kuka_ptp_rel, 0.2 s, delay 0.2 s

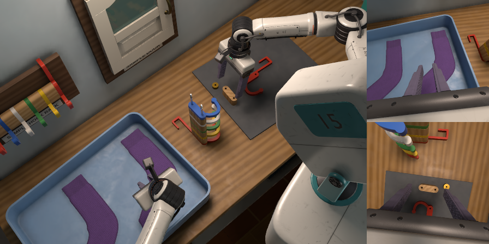R joints 83 56 -90 89 -88 77 -38, 513 -303 110, 5 15 -99, 94 -35 0, 92. L joints 94 48 -107 121 -129 61 71, 518 148 146, 55 -15 -82, -26 -97 0, 27. Torso joints 398. Base. Camera 98 384 1331, 33 -34 -88, -81 -59 -8

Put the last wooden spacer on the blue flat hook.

R: PTP_REL {A1 -0.10, A2 0.03, A3 -0.01, A4 -0.14, A5 0.01, A6 -0.09, A7 -0.18}
L: PTP_REL {A1 0.00, A2 -0.05, A3 0.00, A4 -0.05, A5 0.03, A6 0.00, A7 -0.02}
